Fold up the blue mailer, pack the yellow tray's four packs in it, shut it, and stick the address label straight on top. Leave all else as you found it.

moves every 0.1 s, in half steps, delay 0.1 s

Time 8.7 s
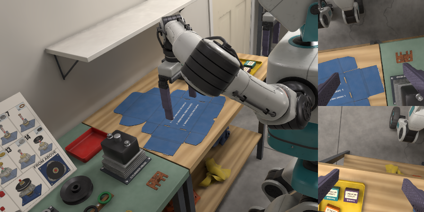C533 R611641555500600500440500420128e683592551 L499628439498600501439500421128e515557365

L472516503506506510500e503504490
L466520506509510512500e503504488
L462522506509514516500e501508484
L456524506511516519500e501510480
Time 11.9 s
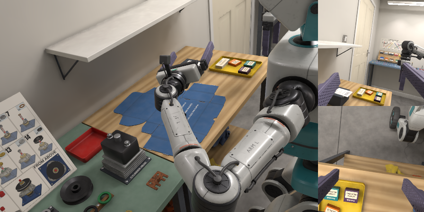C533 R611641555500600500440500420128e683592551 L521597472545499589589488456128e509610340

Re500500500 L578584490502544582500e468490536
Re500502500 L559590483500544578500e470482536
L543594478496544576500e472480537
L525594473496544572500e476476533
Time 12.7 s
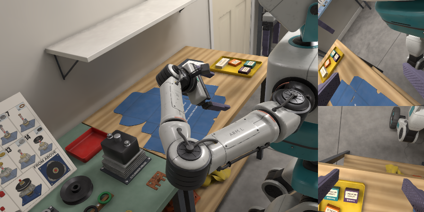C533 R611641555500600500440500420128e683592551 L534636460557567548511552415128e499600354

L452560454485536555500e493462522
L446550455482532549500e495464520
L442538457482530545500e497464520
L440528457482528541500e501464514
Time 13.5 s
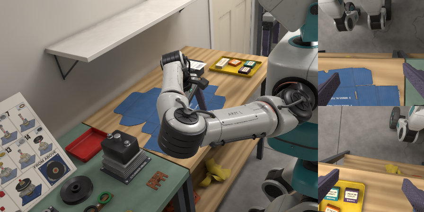C533 R611641555500600500440500420128e683592551 L509650442515598510449516416128e499586360

L461498476487512521500e504478508
L467496478489510517500e504484506
L475496483493506512500e504488502
L484498491494504508500
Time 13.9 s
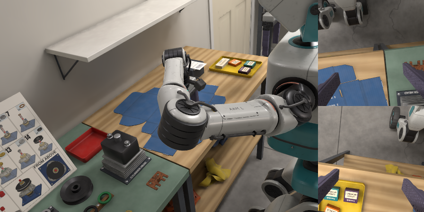C533 R611641555500600500440500420128e683592551 L501649437502600502441502419128e500582361

L494500494496502504500
L498500498
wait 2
L500500500
hold
R498502498498502502500
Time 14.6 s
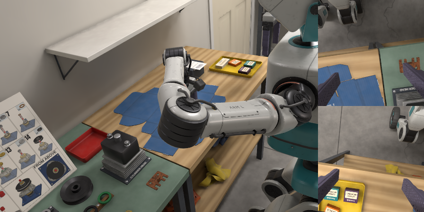C533 R611641555500600500440500420128e683592551 L500649436500600500440500420128e500582361

R496504498496506502500
R496508498496508502500e504506500
R494510494496508504500
R490510493494510506500
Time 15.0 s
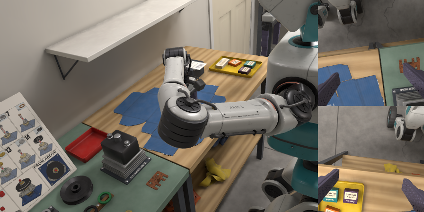C533 R610643555498600498437497423128e684595551 L500649436500600500440500420128e500582361

R488510493492512506500e500522504
R486512491490512506500e498526506
R481514489490512506500e496528508
R477514487488514507500e491528510
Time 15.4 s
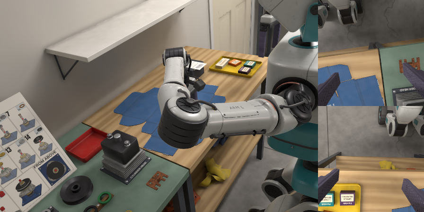C533 R607645553492599492430489429128e684600552 L500649436500600500440500420128e500582361

R475514483488514507500e491528510
R471514481488514507500e487526513
R467512478488514505500
R465512476488512505500
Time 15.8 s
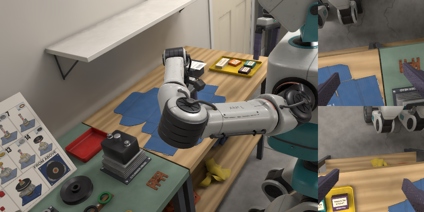C533 R601648549486598484424479439128e680606555 L500649436500600500440500420128e500582361

R463510476488512503500e475518515 Le500502500
R461508474488510501500e471514519
R454506470490510500500e463510520 Le500498502
R458506470492510498500e463506520
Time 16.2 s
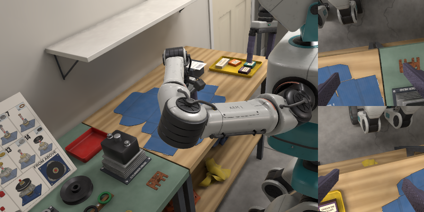C533 R591651543483596476419473448128e673610559 L500649436500600500440500420128e500582361

R465502474494510496500e463498518 Le502498500
R467502476496508496500e461492518
R467502476498508494500e463486516 Le502498500
R471502479500510492500e461478512
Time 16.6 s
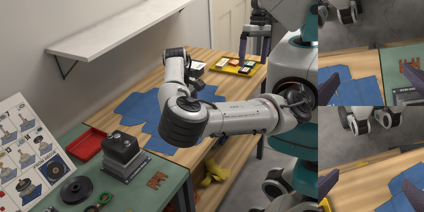C533 R584651538484595474415474454128e665608563 L500649436500600500440500420128e500581361

R477500483504510492500e466474510
R481500487506510492500e468468508
R484500493508512492500e472466505
R486500499508514492500e476464503
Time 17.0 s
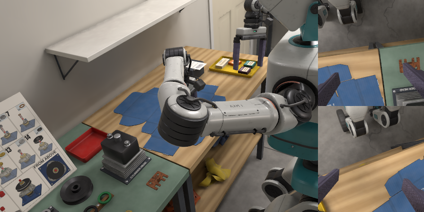C533 R579651534489597478410481461128e657602565 L500650436500600500440500420128e500581361

R490498502510514492500e478462501
R494498506512512491500e478456497
R496498508512512491500e482456495
R498496510510514494500e490464495
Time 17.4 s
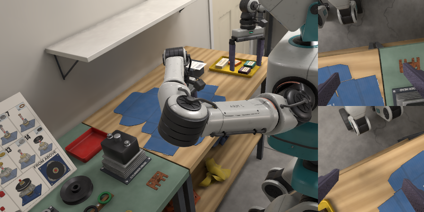C533 R577651535494599487405490469128e652592565 L500650436500600500440500420128e500581361

R503496514510514494500e490466493
R503498516510512494500e494466492
R503496514510512496500e496472492
R503496512508510498500e498476492
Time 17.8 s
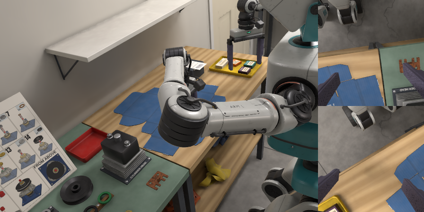C533 R577650539499600495402498480128e650585563 L500650436500600500440500420128e500581361

R502496510508508498500e498480494
R502498510506506498500e498482494
R502498506504506498500
R500498504
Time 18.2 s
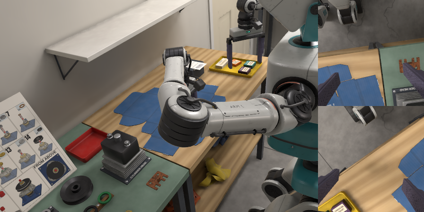C533 R578650540500600500401500485128e650581562 L500649436500600500440500420128e500581361

hold
hold
R478506497500518500491
R454514496500538500475
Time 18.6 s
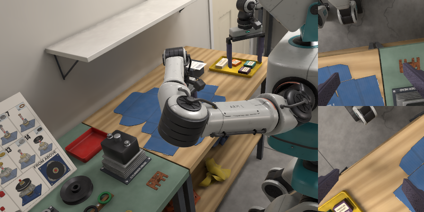C533 R577650541500600500401500488128e648581562 L500649436500600500440500420128e500581361

R428520494500558500500
R408524493500574502460e407472489 L502502504500498500494
R393528491500584502460e395472479 L513508523500482500500
R387532492500590502468e389482473 L524516547502464500485
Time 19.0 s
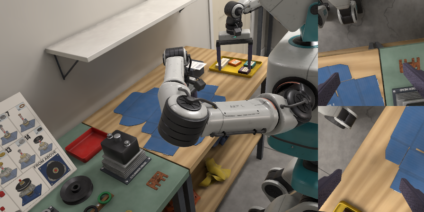C533 R560654540500600500407500536096e628575560 L501650437500600500443500418128e500580364

R383538492500592502500e386496468 L536524572502446500500
R381540492500592502495e386508462 L546528588502432500474
R381544492500592502500e388518454 L553532599504422500500
R381548490500590504500 L555534605504418500489
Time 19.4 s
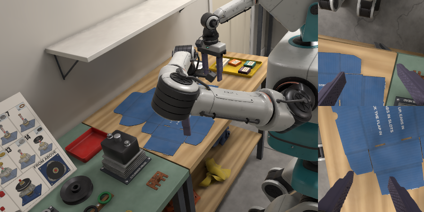C533 R534663538501600500452501588070e601576551 L510655454499600500484500401102e498572385

R381550490502586504500 L557536609504416500500
R383552490500582502504 L558534611506416502489
R395552485500576502500 L557534609506416502500
R411548480502568502510 L555536607506418500492e544494626
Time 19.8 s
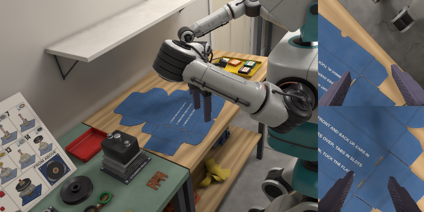C533 R509674536501600499515501599070e578589537 L523663478497600501546503411080e503568415

R437540473502552504500 L549540602506428500500
R465530472502534504500e475538471 L541544590504440500500
R485516483500518502500 L528548575504460500500
L515550561504476500500
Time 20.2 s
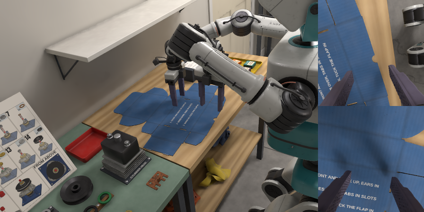C533 R497682530500600500548500588080e570599529 L533673498496600501583504445072e512572437

R498500500 L506546548502488500500
L502538534502496500497
L499522518502500500497
L498506506502500500497
